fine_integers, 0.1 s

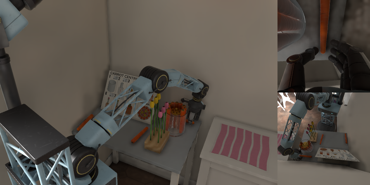R 956 -41 780, 7 11 -99, 96 28 10, 39, tips 0 -29 176, 30 28 178, 0 33 181, -30 28 178. Base. Camera -316 -678 1806, 64 57 -51, 68 -74 2
95593,-4084,77988,-18734,-24999,-2000,3856,0,-2900,17605,3034,2835,17771,0,3287,18060,-3034,2824,17779,0,0,0

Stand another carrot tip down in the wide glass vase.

95675,-3938,76744,-18743,-25010,-2016,3855,0,-2888,17601,3034,2879,17791,0,3257,18028,-3034,2855,17787,0,0,-1
